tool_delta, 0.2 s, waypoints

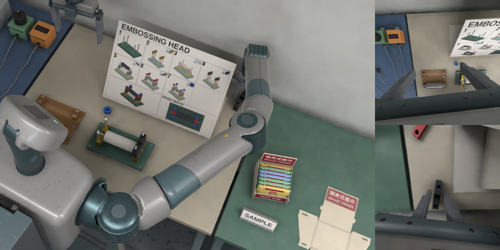R 359 1583 1029, 0 100 0, -85 0 52, 36. L -213 1324 1075, 0 100 0, 96 0 -27, 128. Base. Camera 1617, 9 86 49, 99 -10 0

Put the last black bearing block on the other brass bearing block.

R500500504501499500464 L500500500500500500500 B500500500
